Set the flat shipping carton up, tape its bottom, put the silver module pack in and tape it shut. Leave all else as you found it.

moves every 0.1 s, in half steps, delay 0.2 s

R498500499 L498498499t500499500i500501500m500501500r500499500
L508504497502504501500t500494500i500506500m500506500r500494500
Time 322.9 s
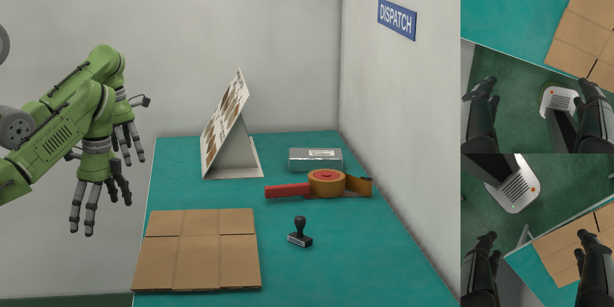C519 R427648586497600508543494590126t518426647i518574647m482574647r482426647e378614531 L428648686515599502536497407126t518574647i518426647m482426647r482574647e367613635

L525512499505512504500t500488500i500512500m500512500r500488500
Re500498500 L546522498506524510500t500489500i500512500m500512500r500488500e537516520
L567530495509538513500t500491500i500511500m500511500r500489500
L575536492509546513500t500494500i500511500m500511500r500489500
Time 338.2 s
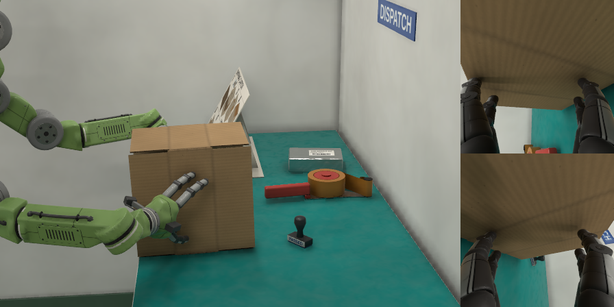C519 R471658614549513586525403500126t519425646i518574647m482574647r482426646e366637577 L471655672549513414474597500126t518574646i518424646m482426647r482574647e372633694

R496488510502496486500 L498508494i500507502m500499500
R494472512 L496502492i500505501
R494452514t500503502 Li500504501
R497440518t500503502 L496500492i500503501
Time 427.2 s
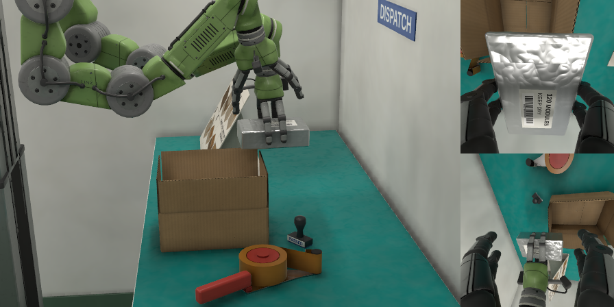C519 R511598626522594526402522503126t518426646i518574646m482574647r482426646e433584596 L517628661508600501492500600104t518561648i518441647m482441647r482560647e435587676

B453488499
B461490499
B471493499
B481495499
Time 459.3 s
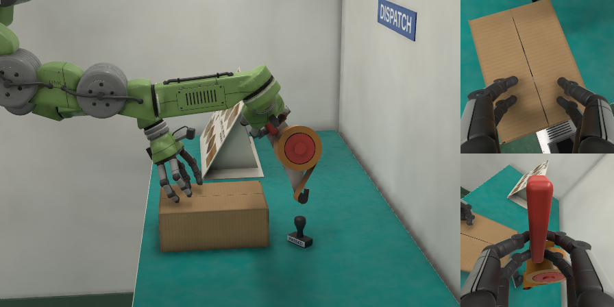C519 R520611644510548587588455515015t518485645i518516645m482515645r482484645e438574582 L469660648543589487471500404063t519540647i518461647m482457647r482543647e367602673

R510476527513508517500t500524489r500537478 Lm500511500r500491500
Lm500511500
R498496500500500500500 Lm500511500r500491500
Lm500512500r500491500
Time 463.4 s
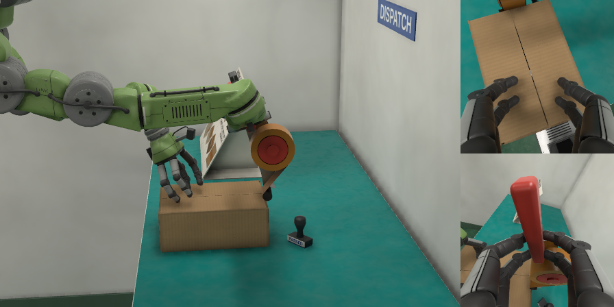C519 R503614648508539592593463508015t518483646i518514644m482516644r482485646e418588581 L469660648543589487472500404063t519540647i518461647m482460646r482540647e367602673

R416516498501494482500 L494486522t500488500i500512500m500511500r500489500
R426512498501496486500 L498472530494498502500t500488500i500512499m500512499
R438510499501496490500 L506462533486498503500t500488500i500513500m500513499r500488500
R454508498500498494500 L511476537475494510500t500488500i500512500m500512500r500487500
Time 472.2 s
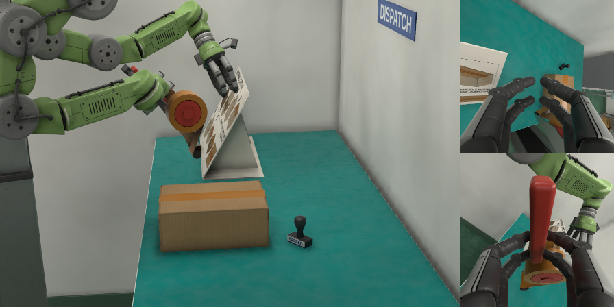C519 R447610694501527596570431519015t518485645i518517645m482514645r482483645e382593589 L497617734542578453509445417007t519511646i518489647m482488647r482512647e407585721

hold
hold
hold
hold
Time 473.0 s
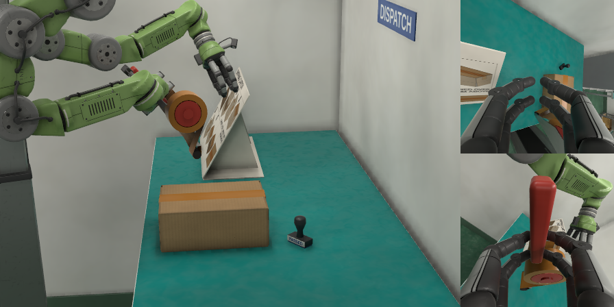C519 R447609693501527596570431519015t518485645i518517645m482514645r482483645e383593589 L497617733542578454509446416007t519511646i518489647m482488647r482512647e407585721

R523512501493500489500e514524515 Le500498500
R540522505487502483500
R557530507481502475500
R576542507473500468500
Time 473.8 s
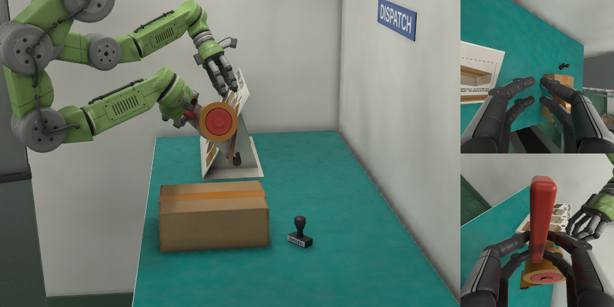C519 R470624695512550585546421540015t518485645i518517645m482514645r482483645e398604601 L496617733542578454509446416007t519511646i518489647m482488647r482512647e407585721

R572540505470494471500
R580544508466492470500
R590552509460490468500
R598556510456488466500
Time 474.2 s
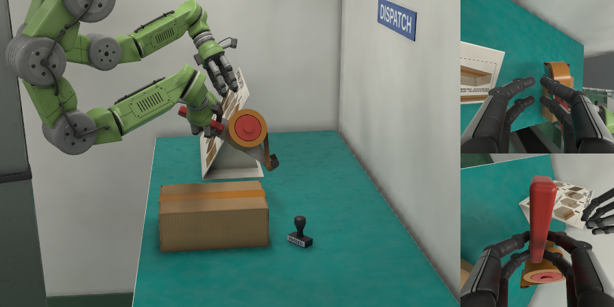C519 R488635697520566572528425560015t518485645i518517645m482514645r482483645e412608610 L496617733542578454509446416007t519511646i518489647m482488647r482512647e407585721

R600558510454488468500
R602558511453486471500
R600558510454484474500
R598556510453482476500
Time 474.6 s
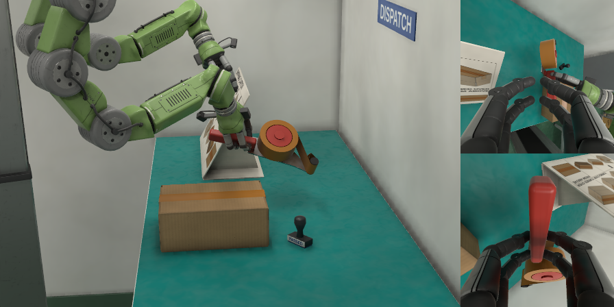C519 R511649699529581550506446584015t518485645i518516645m482515645r482483645e430609622 L497617733542578454509446416007t519511646i518489647m482488647r482512647e407585721

R595556511453482478500
R594554510454482480500
R585548510459482484500
R565534507468486487500m501465478r501537478
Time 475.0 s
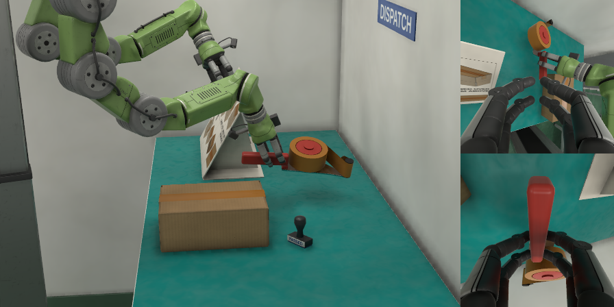C519 R533662700536590525488478597015t518485645i518516645m482515645r482483646e449604637 L496617733542578454509446416007t519511646i518489647m482488647r482512647e407585721

R540522505480492491500
R516508501489496494500
R501498498
Re500510500
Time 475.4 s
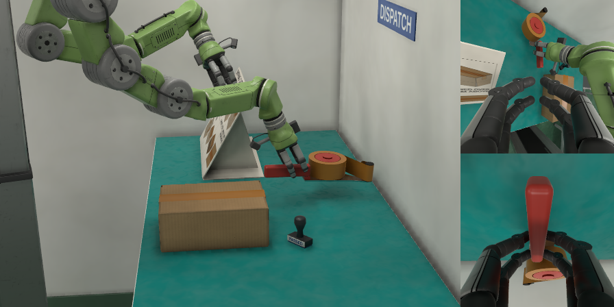C519 R544669702539592511480496598015t518485645i518516644m482515645r482484646e459599646 L497617733542578454509446416007t519511646i518489647m482488647r482512647e407585720

hold
hold
hold
hold
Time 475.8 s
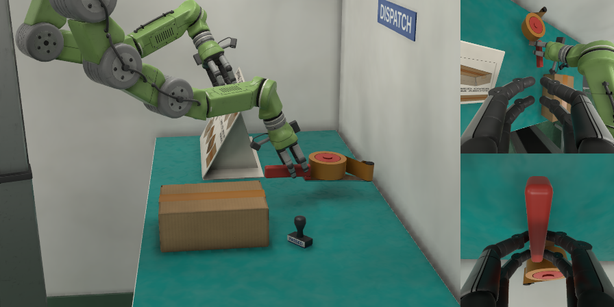C519 R543669701539591511480497598015t518485645i518516644m482515645r482484646e459599646 L496617733542578454509446416007t519511646i518489647m482488647r482512647e407585721

R499510497501500496500e503486503 Le502490501
R497526497502498494500e505488504 Lt500503500i500497500m500497500r500503500
R497544497e508494507 Lt500509500i500491500m500491500r500508500
R497558497501500498500t500518492i501470483m501472485r501529485e513502511 Lt500513500i500486500m500486500r500514500e504500501
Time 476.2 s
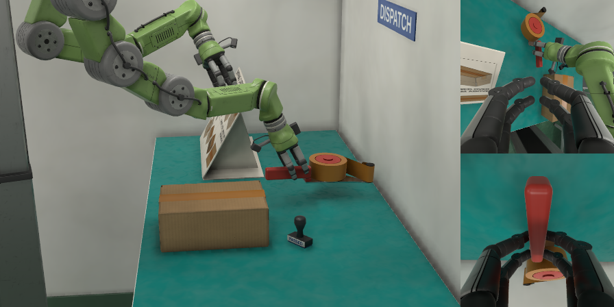C519 R544672701540591511480497598015t518485645i518516644m482515645r482484646e460597647 L497617733542578454508446416008t519512647i518488647m482488647r482512647e407584720

R496550499t500506498i500489496m500490496r500511496 Lt500516500i500483500m500483500r500517500
R498534499t500499500i500500501m500501500r500499500 Lt500517500i500482500m500482500r500518500
R498516499t500499500i500501500m500501500r500499500 Lt500518500i500481500m500482500r500518500
R497506497t500499500i500501500m500501500r500498500 Lt500518500i500481500m500482500r500519500
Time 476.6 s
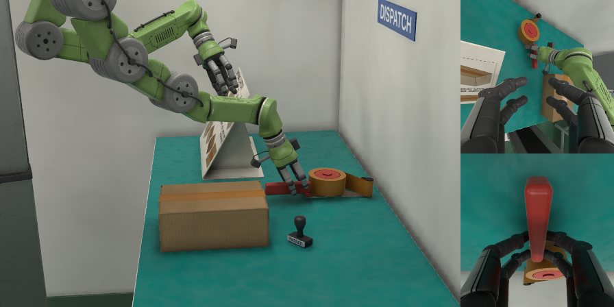C519 R544683702540591511480497598018t518483646i518517645m482517646r482483646e463596649 L497617733542578454509446416044t519531647i518471647m482470647r482530647e407584720

R495500496t500498500i500502499m500501500r500498500 Lt500515500i500484500m500484500r500516500
R495494496t500494500i500506500m500506500r500495500
R489470494t500488500i500513501m500514500r500489500
R484444492t500497500i500504501m500504500r500497500 Lt500501500
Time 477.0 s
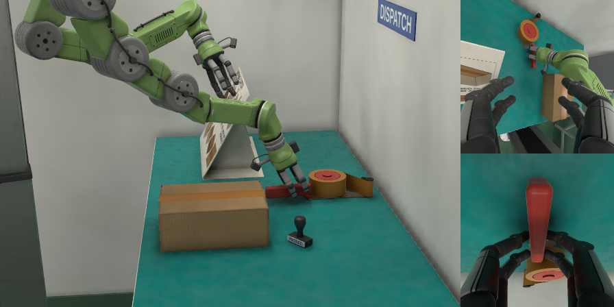C519 R543683701540591511480497598024t518480646i518520645m482519646r482479646e462597649 L496617733542578454509446416083t519550647i518451647m482451647r482549647e407584720

R477430492t500495500i500506501m500506500r500495500
R477426492t500492500i500509500m500508500r500492500
R479432493t500485500i500515500m500514500r500486500
R481438494t500483500i500518500m500517500r500482500
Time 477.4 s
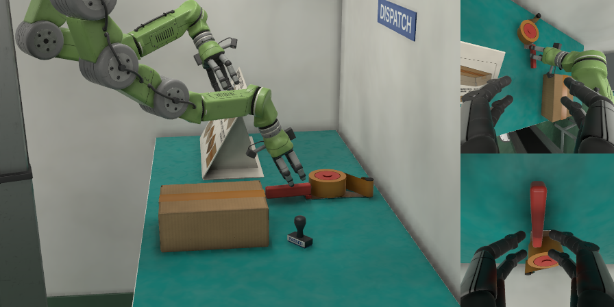C519 R539669700541591512480496598043t518471646i518530646m482529646r482471646e455600644 L496617733542578453508446416085t519551647i518450647m482449647r482550647e407584720

R481444494t500483500i500519500m500518500r500481500
R481444494t500483500i500519500m500519500r500481500
R482444492t500483500i500519500m500519500r500482500
R482446492t500483500i500518500m500518500r500482500
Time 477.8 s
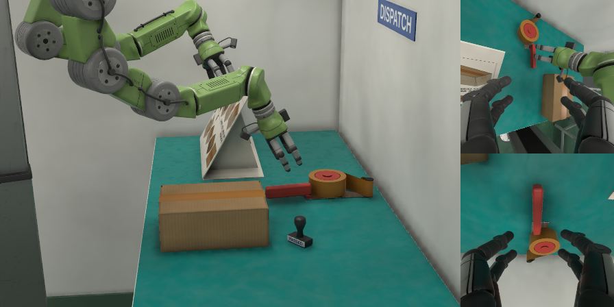C519 R535657699541591512480496598087t518449646i518552647m482550647r482450647e451599641 L496617733542578453509446416085t519551647i518450647m482449647r482550647e407584720

R485456495t500483500i500516500m500518500r500482500
R489468496
R493484496
hold
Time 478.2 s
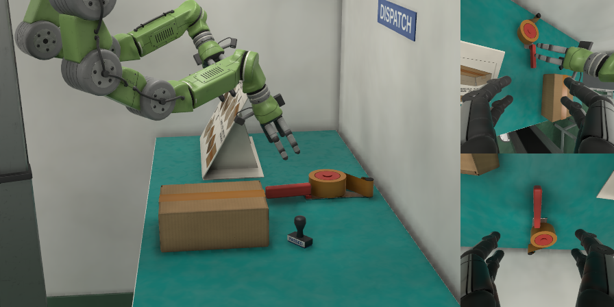C519 R532647698541591512480497598126t518427646i518574647m482573647r482427647e449598640 L496617733542578454508446416085t519551647i518450647m482449647r482550647e407584720

hold
hold
hold
R498498499
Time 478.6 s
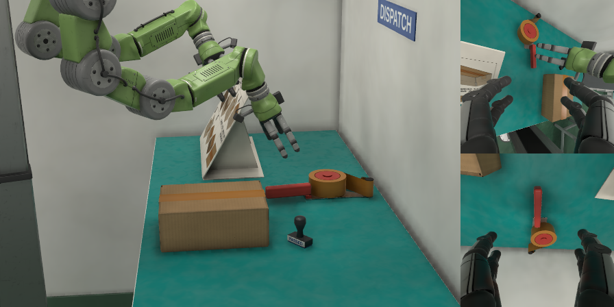C519 R532647698540591511480497598126t518426646i518574647m482574647r482426647e449598640 L496617733542578454509446416085t519551647i518450647m482449647r482550647e407584720

hold
hold
hold
hold
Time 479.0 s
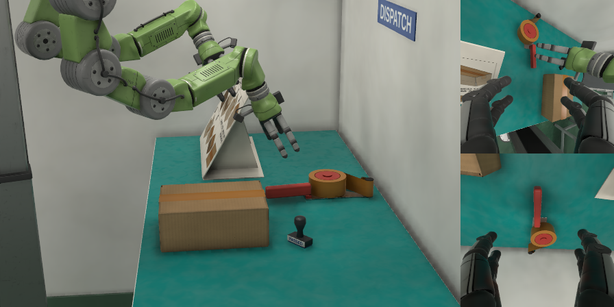C519 R532647698540591511480497598126t518426646i518574647m482574647r482426647e449598640 L496617733542578454509446416085t519551647i518450647m482449647r482550647e407584720

hold
hold
hold
hold
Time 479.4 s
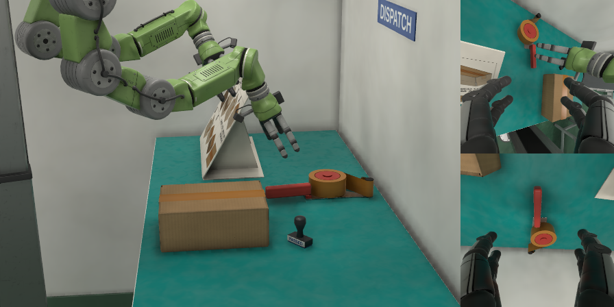C519 R532647698540591511480497598126t518426646i518574647m482574647r482426647e449598640 L496617733542578454509446416085t519551647i518450647m482449647r482550647e407584720

done
